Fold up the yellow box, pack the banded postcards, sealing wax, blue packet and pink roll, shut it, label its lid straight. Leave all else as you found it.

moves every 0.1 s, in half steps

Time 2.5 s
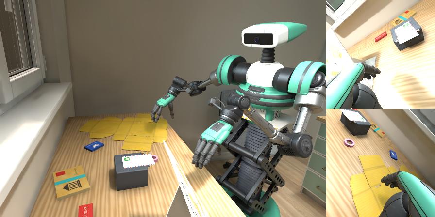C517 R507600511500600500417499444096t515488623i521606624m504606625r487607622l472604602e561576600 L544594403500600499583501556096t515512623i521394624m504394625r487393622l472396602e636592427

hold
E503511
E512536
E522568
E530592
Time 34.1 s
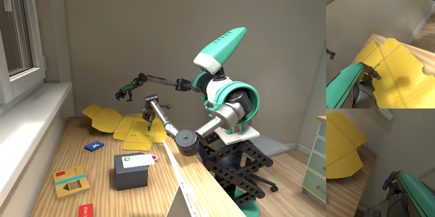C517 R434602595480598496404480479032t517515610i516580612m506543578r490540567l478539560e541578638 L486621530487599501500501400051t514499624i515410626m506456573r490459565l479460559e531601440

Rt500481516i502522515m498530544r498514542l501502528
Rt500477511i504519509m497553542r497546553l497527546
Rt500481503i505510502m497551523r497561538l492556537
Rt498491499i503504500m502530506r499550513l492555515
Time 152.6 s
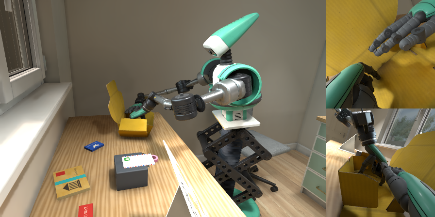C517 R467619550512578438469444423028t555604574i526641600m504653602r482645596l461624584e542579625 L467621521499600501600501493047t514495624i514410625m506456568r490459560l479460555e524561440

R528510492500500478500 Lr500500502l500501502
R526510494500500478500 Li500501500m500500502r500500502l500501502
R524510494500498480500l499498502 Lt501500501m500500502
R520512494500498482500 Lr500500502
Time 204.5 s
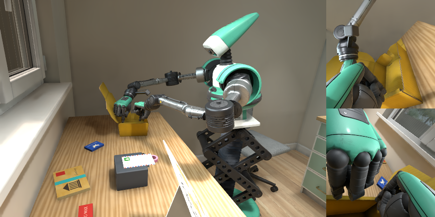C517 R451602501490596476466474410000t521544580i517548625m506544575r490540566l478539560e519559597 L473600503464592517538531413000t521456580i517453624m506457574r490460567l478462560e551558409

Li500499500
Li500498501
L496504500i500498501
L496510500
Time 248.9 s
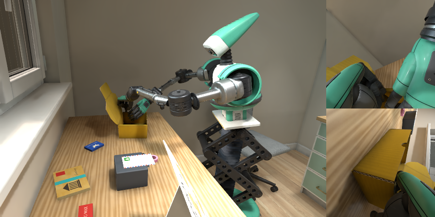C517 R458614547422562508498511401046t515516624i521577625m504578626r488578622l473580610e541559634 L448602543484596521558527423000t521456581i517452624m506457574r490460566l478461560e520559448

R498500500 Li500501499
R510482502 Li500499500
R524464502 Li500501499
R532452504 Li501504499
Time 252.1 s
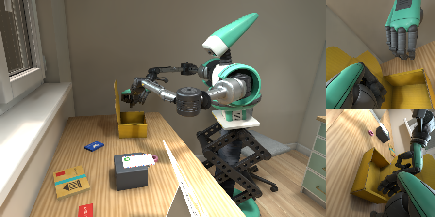C517 R473591560469595497489493401047t515516624i521577625m504578626r488578622l473580610e549545643 L459589524487598517559521422000t521456581i518454624m506457574r490460566l478461560e528552429

R496490528502506482500 L542492404488502490500i499498501e548478436
R498488526502504484500 L542492404488504490500
R498488526500504484500 L544494402488504490500
R496490526500504484500 L544496402486504490500
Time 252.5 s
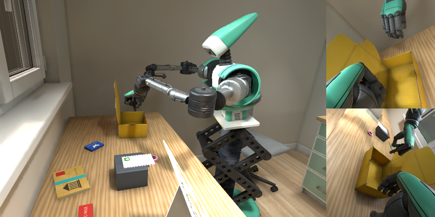C517 R473588566480598498485495401047t515516624i521577625m504578626r488578622l473580610e549544642 L467587504493599509558511420000t521456581i517452624m506457574r490460566l478461560e538549417

R496494520500504486500 L542496402486502490500
R498496510 L542494404488502488500
L532496426492502490500
L516496462
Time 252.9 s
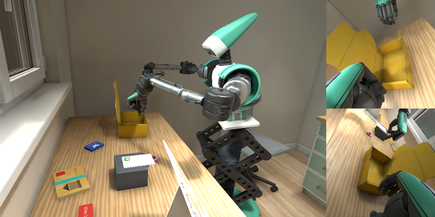C517 R472587569487599499483496402047t515516624i521577625m504578626r488578622l473580610e548544642 L475587487499600502558502419000t521456581i517452624m506457574r490460566l478461560e549547408

hold
hold
L500502502498500500500
hold
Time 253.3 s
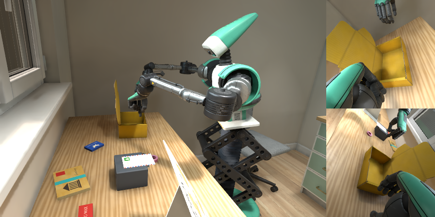C517 R472587569486599499483496402047t515516624i521577625m504578626r488578622l473580610e548544642 L476586484500600501557500418000t521456581i517452624m506457574r490460566l478461560e550547408

hold
R504498498
hold
R504498500
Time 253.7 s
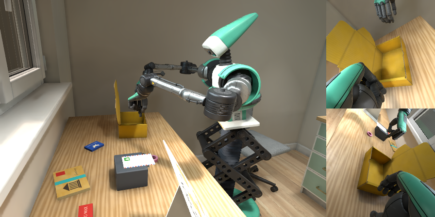C517 R473587568486599499483496402047t515516624i521577625m504578626r488578622l473580610e548544642 L476587484500600500558500418000t521456581i517452624m506457574r490460566l478461560e550547408

hold
hold
R518480532500514498500 L518478466500496500500
R538460564498526494500 L534458432500490500500
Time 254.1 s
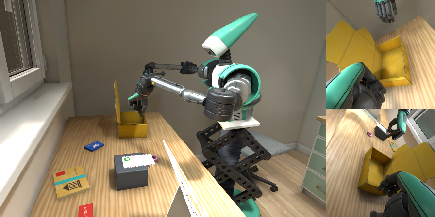C517 R473587569487599499483496402047t515516624i521577625m504578626r488578622l473580610e550543643 L476586484500600500558500418000t521456581i517452624m506457574r490460566l478461560e552547407

R552444580498532494500 L546446414500488500500
R554444580498532494500 L548446416500488500500
R548448580500534494500 L544448416500488498500
R546450580498534492500 L540450416500488498500
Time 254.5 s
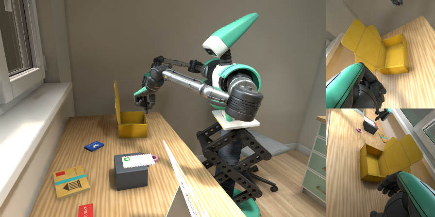C517 R484575587490600500458496409047t515516624i521577625m504578626r488578622l473580610e568541651 L486575465500600500565500424000t521456581i517452624m506457574r490460566l478461560e568543400

R546450580498532492500 L540450416500488498500
R548448580498532492500 L544448416500488500500
R550446580500532492500 L546446416500488500500
R550446580500532492500 L544448416500488498500
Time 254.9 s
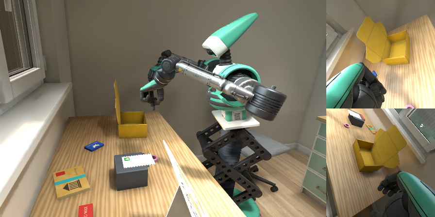C517 R494565603495600500438497422047t515516624i521577625m504578626r488578622l473580610e583541654 L495565448499600500571501430000t521456581i517452624m506457574r490460566l478461560e583541397

R548448580498534492500 L542448416500488498500
R544452576498532492500 L538452422498490498500
R528468550500520494500 L526470450
L510488480500498500500
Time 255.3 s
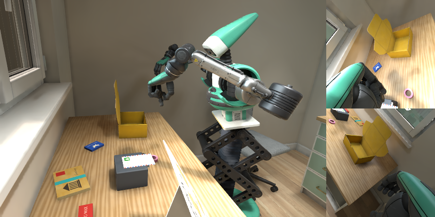C517 R503555617500600500423499436047t515516624i521577625m504578626r488578622l473580610e594542654 L503555434500600500576500435000t521456581i517452624m506457574r490460566l478461560e593540397

hold
hold
R500500500
hold
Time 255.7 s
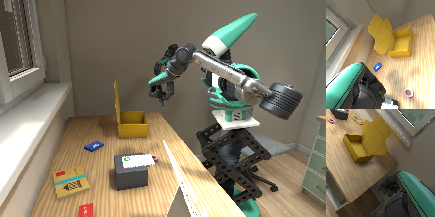C517 R503556618500600500423500436047t515516624i521578625m504578626r488578622l473580610e593542654 L502555433500600500576500435000t521456581i517452624m506457574r490460566l478461560e593540397

B502500504
B507500517
B514500536
B521500553
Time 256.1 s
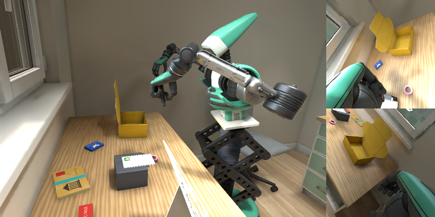C517 R497555613500600500426500433047t515516624i521577625m504578626r488578622l473580610e585542653 L505555429499600500579501439000t521456581i517452624m506457574r490460566l478461560e597540397

B526500563
B528500567
B526500564
B522500554
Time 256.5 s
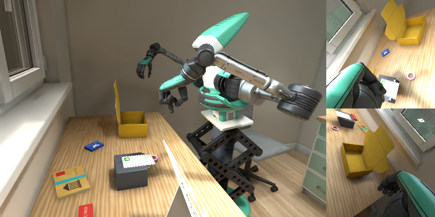C517 R471556592501600500440501420047t515516624i521578625m504578626r488578622l473580610e551542648 L512556412500600500589500454000t521456581i517452624m506457574r490460566l478461560e609540397

B515500539
B507500520
hold
hold
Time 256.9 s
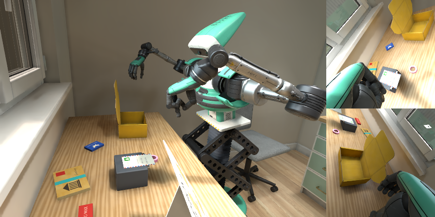C517 R463556582501600501446501416047t515516624i521578625m504578626r488578622l473580610e538542643 L517556405500600500592500461000t521456581i517452624m506457574r490460566l478461560e615540398

hold
hold
hold
hold
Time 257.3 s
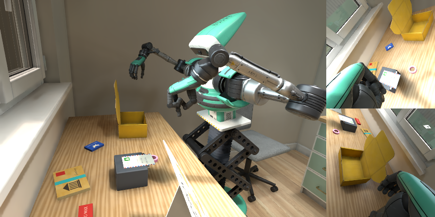C517 R463556582500600500445500416047t515516624i521578625m504578626r488578622l473580610e539542644 L517556406500600500592500460000t521456581i517452624m506457574r490460566l478461560e615540398

hold
hold
R500508500e502502501 L500508500e501504503
R498524499e503510499 L498524499e501510503
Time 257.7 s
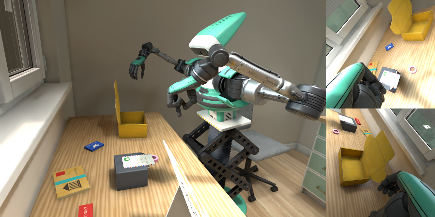C517 R463556582500600500445500416047t515516624i521578625m504578626r488578622l473580610e539542644 L517556406500600500592501460000t521456581i517452624m506457574r490460566l478461560e615540398

R496542499501500498500e504520499 L496542499501500498500e503518505
R496554499e507526498 L496554499e505524506
R498554499501500498500e507528498 L498556499e504528508
R500546500e509530497 L500548500e506530508
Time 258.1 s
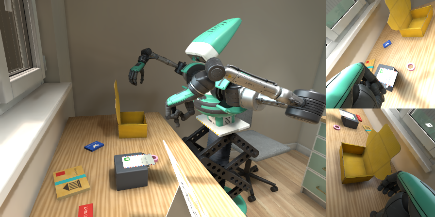C517 R463566582501600501445501416047t515516624i521578625m504578626r488578622l473580610e540546643 L516566405501600500592499460000t521456581i517452624m506457574r490460566l478461560e616544399

R500544500e508532496 L503544499e502534507
R500542500e506534495 L501540498e500536506
R500538500e506534495 L500538500e500534506
R502536501e508530494 L502536501e501532509
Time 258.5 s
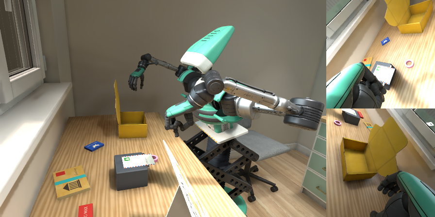C517 R463574582501600501445501416047t515516624i521578625m504578626r488578622l473580610e542553642 L516574405500600500592500460000t521456581i517452624m506457574r490460566l478461560e616551401

R502534501e511530493 L502534501e501534511
R504528501499500502500e507536492 L504528501e499540510
R504512501e506528494 L504512501e500530506
R503498503e505510497 L504498501501500503500
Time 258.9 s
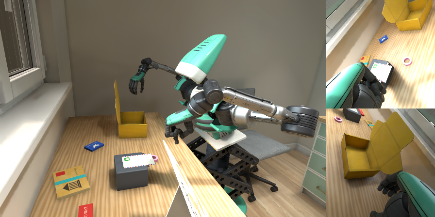C517 R463581582501600501445501416047t515516624i521577625m504578626r488578622l473580610e543560641 L517581406501600500592500460000t521456581i517452624m506457574r490460566l478461560e616559403

hold
L504500501500500500500
L500504500
hold
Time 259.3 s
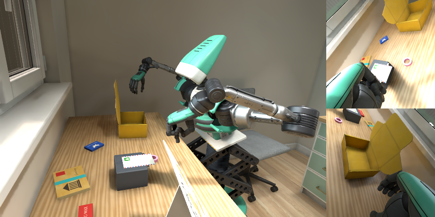C517 R464580582500600500445500416047t515516624i521578625m504578626r488578622l473580610e544559641 L517580406499600500592501460000t521456581i517452624m506457574r490460566l478461560e617558403

Lt500499504i499494502m500500502
Lt497505523i498471504m500495515r500500507l500500502
Lt496528539i500442497m498469536r498488531l500500517
Lt496559532i502435486m498440536r496448548l496475542
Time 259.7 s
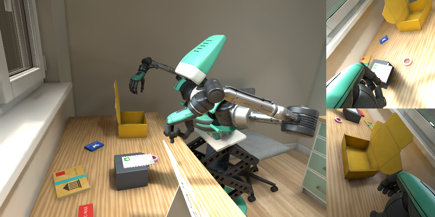C517 R463581582501600500445501416047t515516624i521578625m504578626r488578622l473580610e544559641 L517580406500600500592500460012t518462605i515422628m505449594r490460578l479462565e616558403

Lt496573503i505452482m499429518r496421532l491434535
Lt498551489m500443497r499424504l492419506
Lt497525486i503488491r501458489
Lt500511492m500488495r502484492l500478485
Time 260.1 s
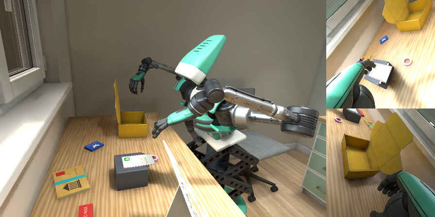C517 R463581582501600500445501416047t515516624i521578625m504578626r488578622l473580610e544559641 L517580406500600500592500460096t515533611i520374610m504373610r487374607l469383593e616558403

Lt501504496r501495497l500492491
Lt501500499i500501500m500499500r500499500l501497497
L475506499500492500500t500492506i500507506m500506505r500506505l502507507
L434514496500482500500t500488510i500511510m500512510r500512510l502511510
